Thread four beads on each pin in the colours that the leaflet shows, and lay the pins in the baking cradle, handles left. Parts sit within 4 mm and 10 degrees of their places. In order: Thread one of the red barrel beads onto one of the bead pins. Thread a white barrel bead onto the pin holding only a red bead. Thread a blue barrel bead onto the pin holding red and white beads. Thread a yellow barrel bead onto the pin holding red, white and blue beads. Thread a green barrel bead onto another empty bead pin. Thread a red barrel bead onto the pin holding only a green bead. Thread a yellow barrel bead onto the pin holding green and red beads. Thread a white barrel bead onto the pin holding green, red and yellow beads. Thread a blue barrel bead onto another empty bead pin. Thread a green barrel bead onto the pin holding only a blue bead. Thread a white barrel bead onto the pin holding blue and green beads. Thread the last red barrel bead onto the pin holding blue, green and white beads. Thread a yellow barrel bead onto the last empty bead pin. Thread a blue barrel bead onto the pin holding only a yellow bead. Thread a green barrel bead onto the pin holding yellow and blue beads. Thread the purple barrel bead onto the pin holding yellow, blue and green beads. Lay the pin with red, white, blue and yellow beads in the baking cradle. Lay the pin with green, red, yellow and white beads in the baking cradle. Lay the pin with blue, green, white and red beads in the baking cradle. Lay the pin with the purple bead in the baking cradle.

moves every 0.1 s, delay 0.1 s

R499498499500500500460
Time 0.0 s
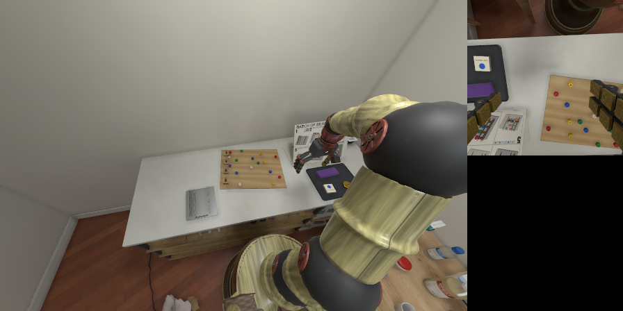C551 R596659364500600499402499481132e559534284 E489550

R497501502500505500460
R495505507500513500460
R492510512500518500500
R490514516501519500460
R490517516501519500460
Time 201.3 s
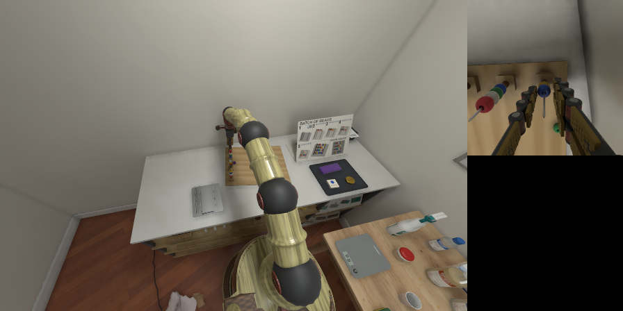C551 R496711449500600500496500600030e521598355 E489551

hold
hold
hold
R514497500
R528496501
R540496503
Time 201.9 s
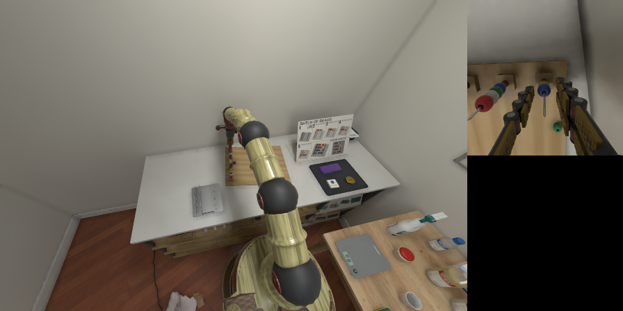C551 R498711449500600500496500600036e523597355 E489551

R545499506
R545505510
R541512512
R531515511
R521513507
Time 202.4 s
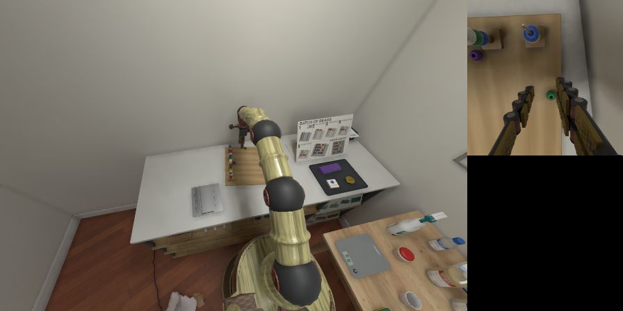C551 R520713454500600500496500600036e533599358 E489551

R510506503
R504500500
hold
hold
hold
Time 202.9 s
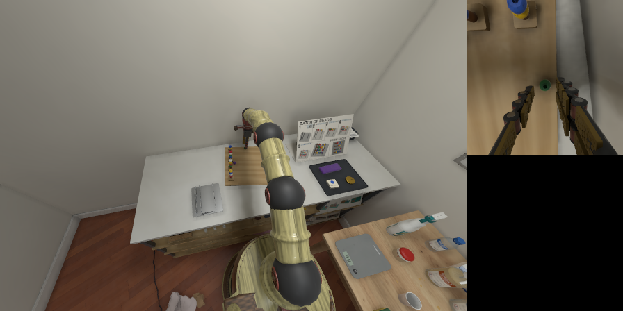C551 R525718456500600500496500600036e536603360 E489551

hold
hold
R500498498
hold
R500498499
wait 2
R500509499
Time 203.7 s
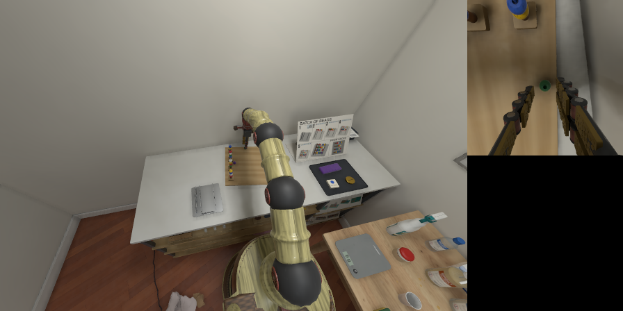C551 R525718456500600500496500600036e536603360 E489551

R500518499
R500517498
R500508500
hold
R501499498
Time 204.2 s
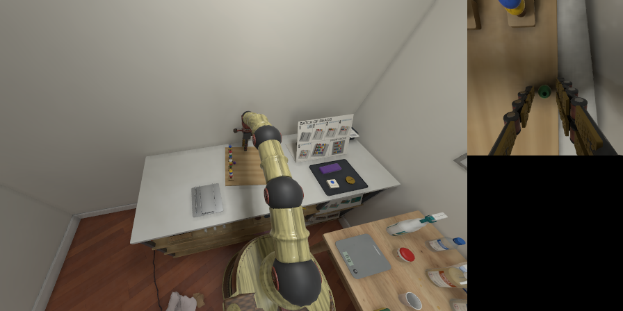C551 R525724456500600500496500600036e536608361 E489551

hold
R501498499500500500480
hold
hold
hold
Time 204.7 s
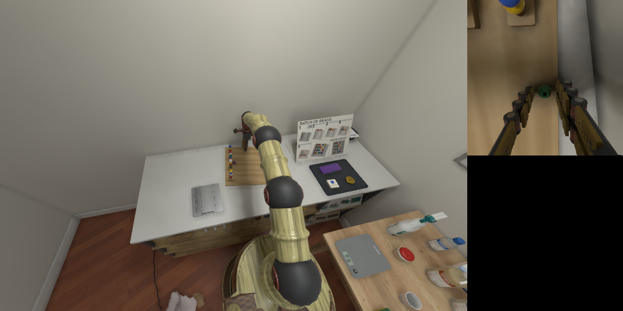C551 R525725456500600500496500600036e536608361 E489551

R500498498
hold
hold
hold
R500496499500500500495
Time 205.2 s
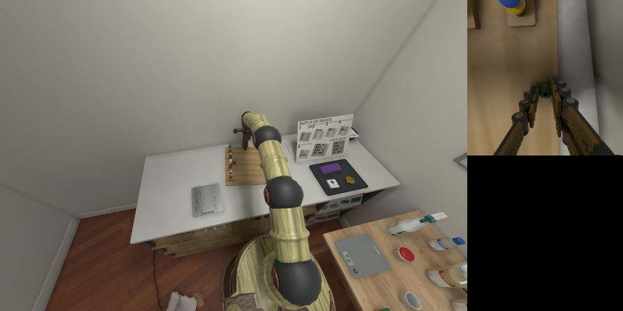C551 R525725456500600500496500600020e535608361 E489551

R499483498
R497467497
R490454494
R483450490
R476449488
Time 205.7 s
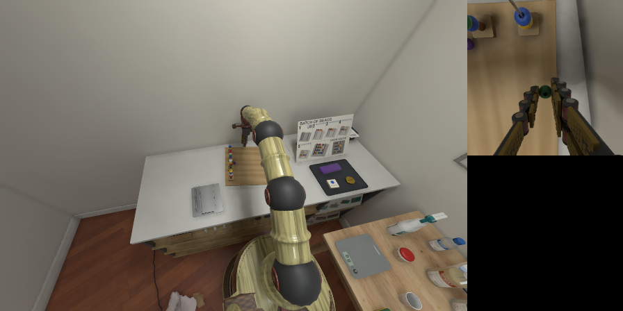C551 R522710455500600501496499600020e534600358 E489551

R471452487
R466457487
R463463489
R464475492
R468486495
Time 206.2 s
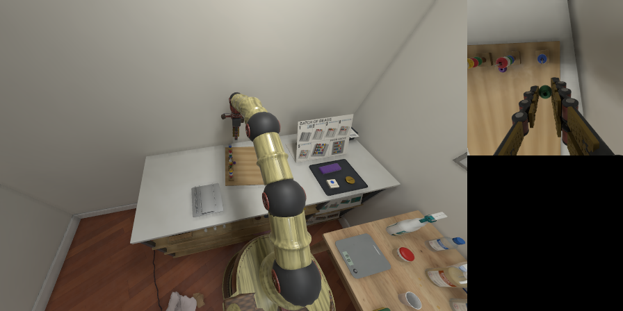C551 R505688450501600501496499600020e527585351 E489551

R481494497
R495497499
hold
R503498498500500501500
R501498498
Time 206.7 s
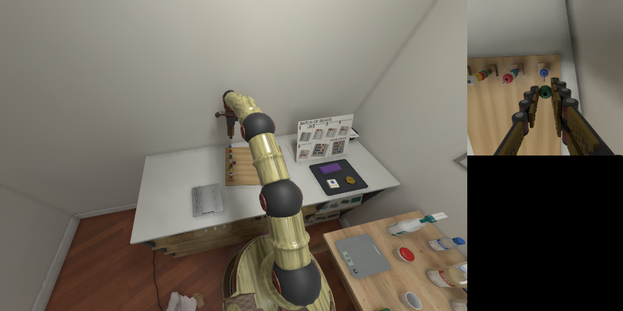C551 R498686449500600500496500600020e523585350 E489551

R500499498
R497504499
R496509499
R497511498
R500507499
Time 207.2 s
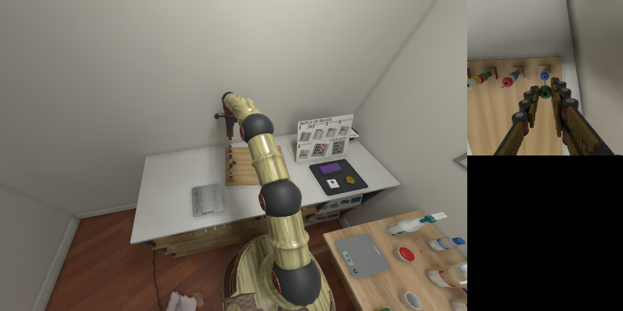C551 R496689449500600500496500600020e522587351 E489551

R501502499
hold
hold
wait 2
R502498498
hold
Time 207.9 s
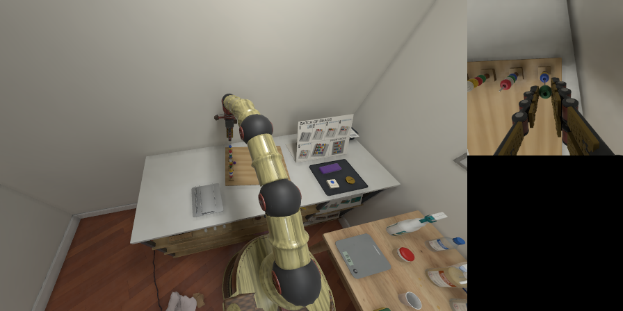C551 R496691449500600500496500600020e522588351 E489551

hold
hold
R502502499
R502507500
R502513499
R501517499
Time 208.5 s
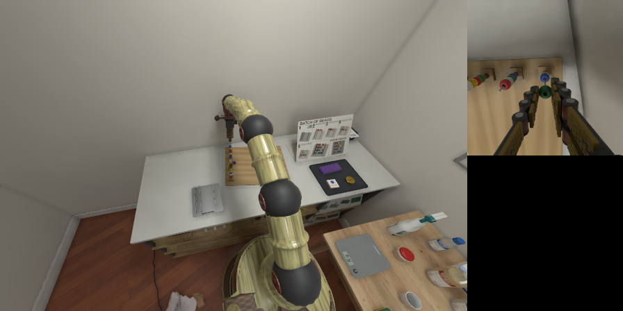C551 R496692449500600500496500600020e522589351 E489551

R501525499
R501529499
R501523499
R501511499501500500516
hold
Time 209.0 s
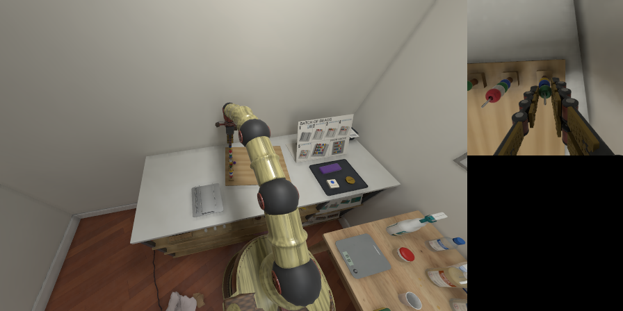C551 R496706449500600499496501600020e522595354 E489551

R501498498
hold
hold
hold
hold
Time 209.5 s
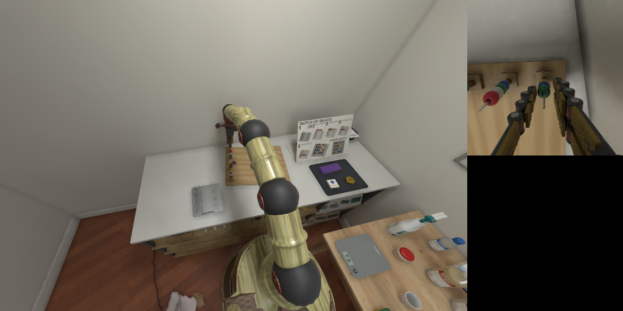C551 R496707449500600500496500600032e521595354 E489551

hold
hold
hold
R508497499
R516496499
R522495499
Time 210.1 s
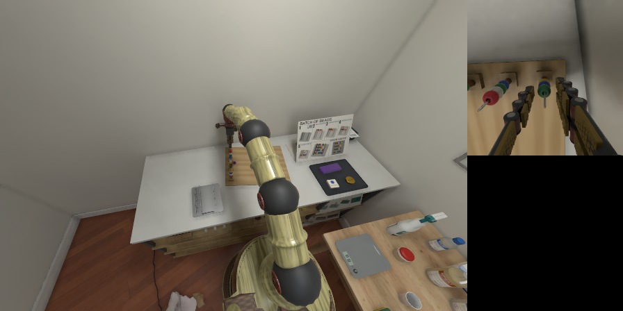C551 R497707449500600500496500600036e522595354 E489551

R525496499500502501500
R526496498500508500500
R523496494500514500500
R515498485500518500500
R506499478500518500500
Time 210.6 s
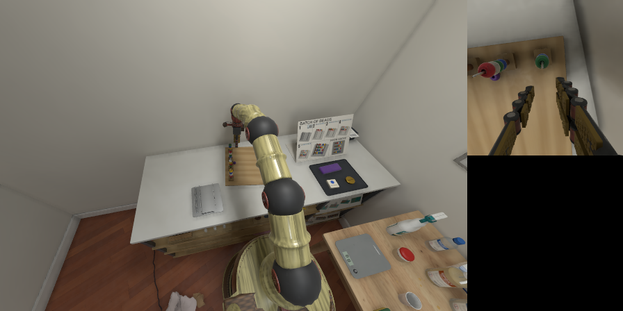C551 R509705448500600500508500600036e528591353 E489551

R498501475499518500500
R494501475499518500500
R494502475500518500500
R494501476500518500500
R495501475500518500500
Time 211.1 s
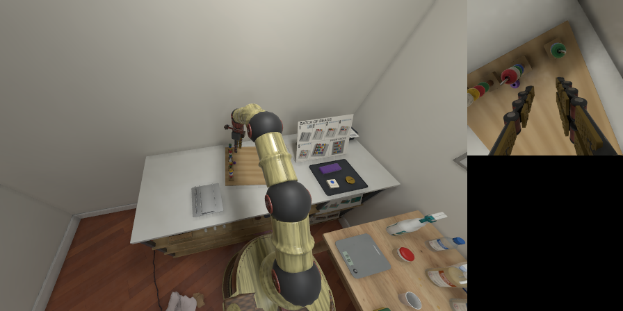C551 R509707436500600500541500591036e528582347 E489551

R494502476500518500500
R494504476499518501500
R495507478499518501500
R497513483499518500500
R498517489500518500500
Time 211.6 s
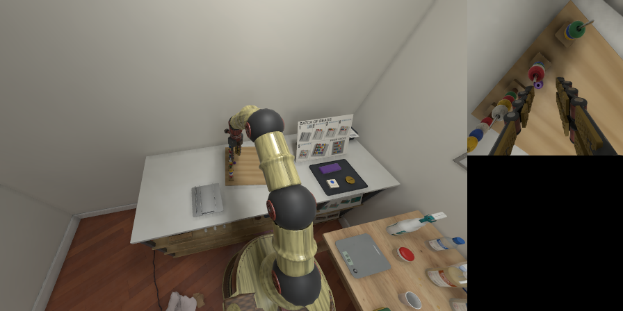C551 R505709424500600500569500572036e526576341 E489551

R499517494500518500500
R501513497500516501500
R501506499500510501500
hold
hold
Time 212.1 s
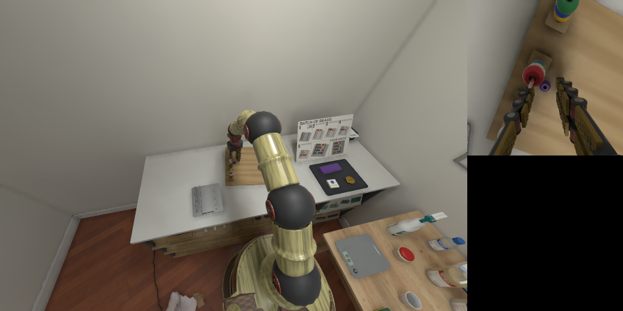C551 R504718420500600500587500549036e525579342 E489551

hold
R501508499
R501517499
R501517498
R501509500
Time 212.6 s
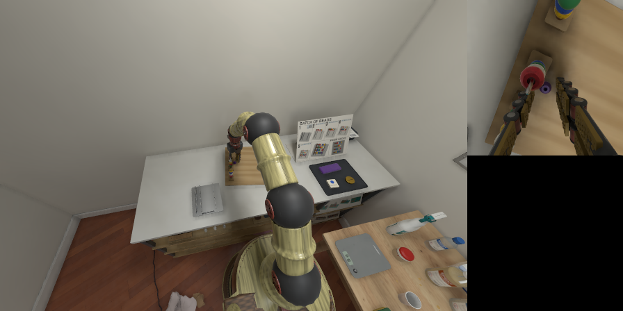C551 R504722420500600500587501549036e524582344 E489551

hold
R501499498
hold
R501499499500500500480
Re497502506
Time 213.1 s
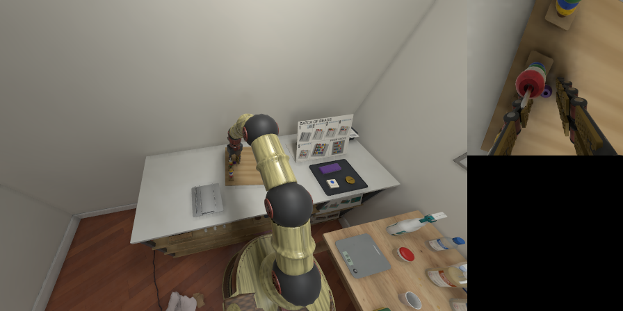C551 R504724420500600500587500549036e524583345 E489551

hold
hold
hold
hold
hold
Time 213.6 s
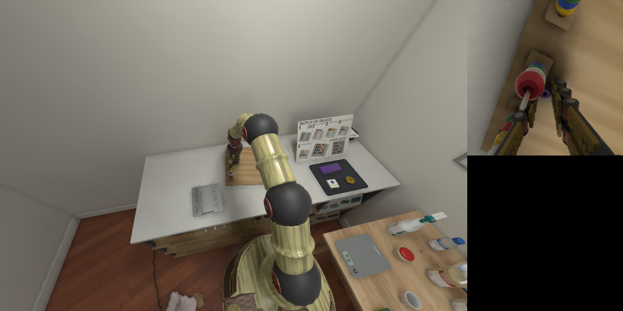C551 R504724420500600500587500549020e524583345 E489551

R501498499
R501497499500500500495
R501489499
R501479499500499500500
R501470499500493500500
R502466500500486500500
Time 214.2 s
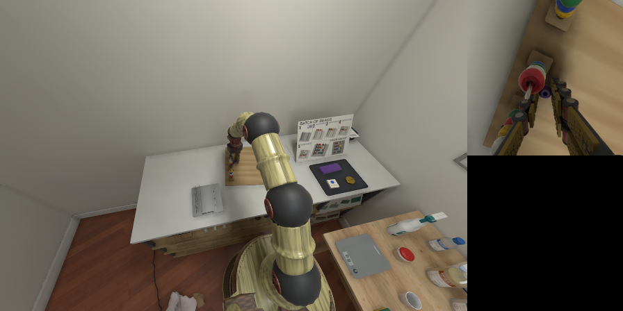C551 R504720420500600500587500549020e525580343 E489551

R503465505500482500500
R504468511500482500500
R504472518499482500500
R505476523499482500500
R507478525500482500500
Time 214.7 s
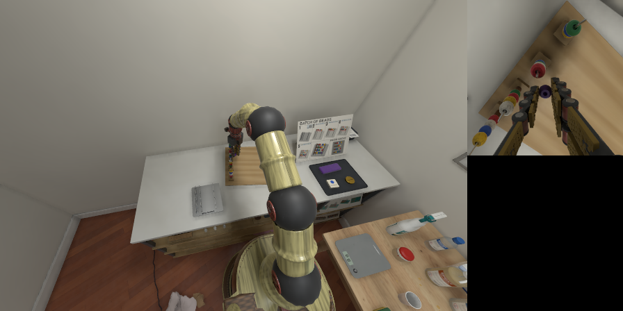C551 R505704425500600500568500573020e526574341 E489551

R508478525501482500500
R507477525501482500500
R506478525501482500500
R505479526500482500500
R502480525500482500500
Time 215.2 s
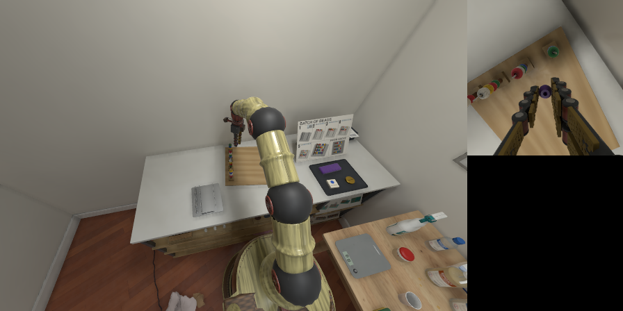C551 R508693439500600500539500592020e528578346 E489551

R491483520501482500500
R479488512501482500500
R475493504501482499500
R479496500501483500500
R489498499500490501500
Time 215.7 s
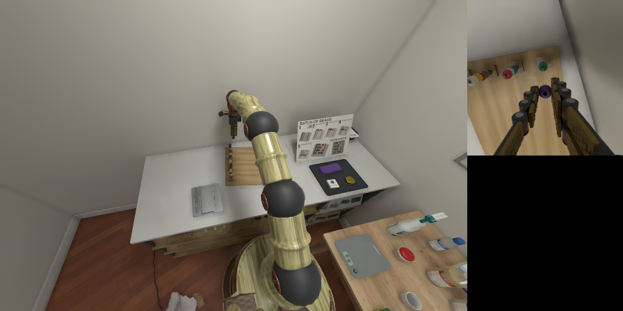C551 R501686449500600500506500600020e525584350 E489551

R498498499500497501500
hold
R502498498500500500500
R500500498
R497505499
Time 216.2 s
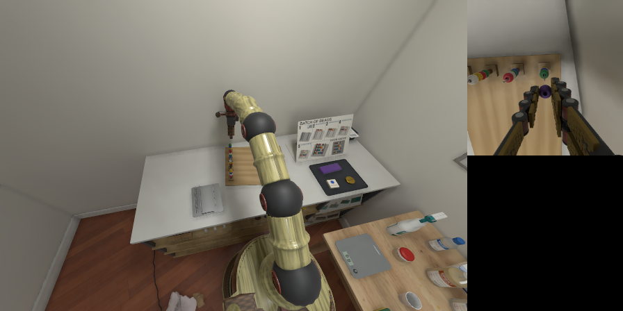C551 R498686449500600500497500600020e523585350 E489551

R495510499
R497510499
R500507499
R502503498
hold
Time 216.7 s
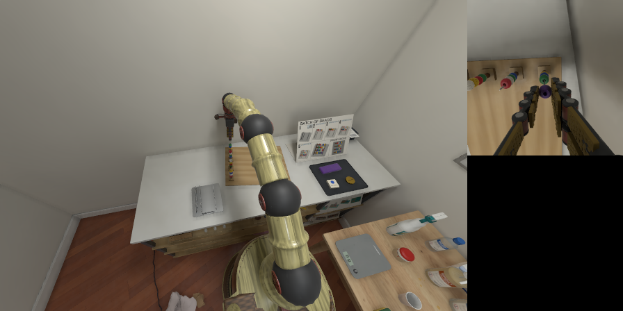C551 R496690449500600500497500600020e523588351 E489551

hold
hold
R500503499
R500507499
R501509499
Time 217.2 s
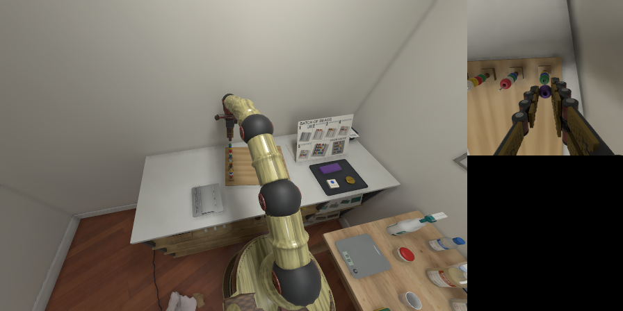C551 R496691449500600500497500600020e522588351 E489551

R501510499
R501514499
R501518499
R502514499
R502508499501500500516
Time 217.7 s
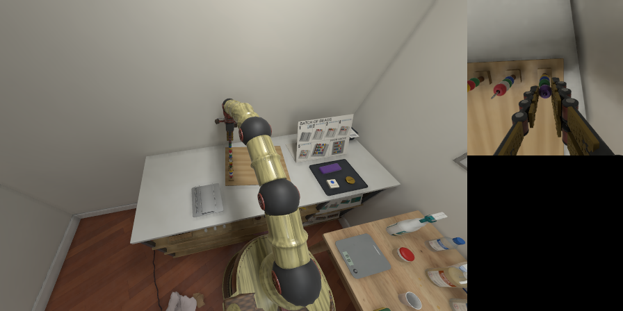C551 R496699449500600499497501600020e522592353 E489551

R501502498
hold
hold
hold
hold
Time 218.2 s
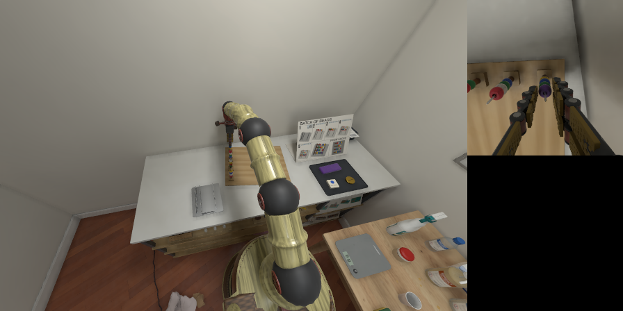C551 R496702449500600500497500600028e522593353 E489551

hold
hold
R502483499
R501468497
R499458487501499496500
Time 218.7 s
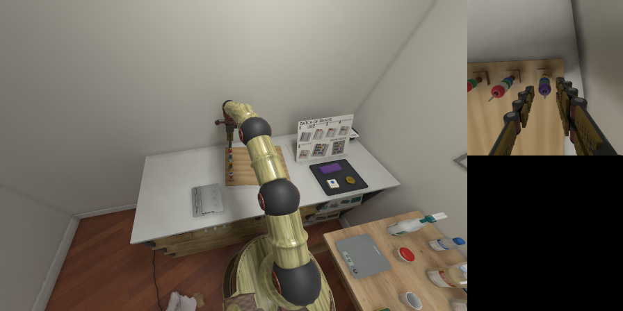C551 R496698448500600500497500600036e522592352 E489551

R497460474501497491500
R494472461501497488500
R492487451501497488500
R491496447500497488500
R492497447500497488500
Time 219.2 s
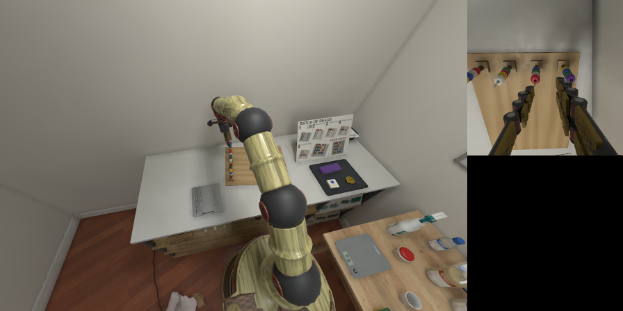C551 R493684431517599504492498600036e517574340 E489551

R492497447501497488500
R491497446501497488500
R491497445500497488500
R492498446500497488500
R497505449500497488500
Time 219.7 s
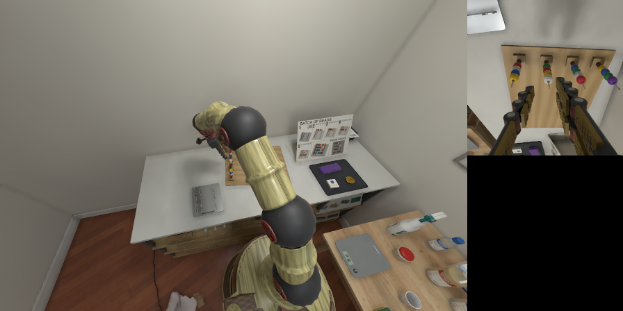C551 R488683403537592508485498599036e509562323 E489551

R503513455501498488500
R510519473501498488500
R514519491500497489500
R511512499500498493500
R505504499
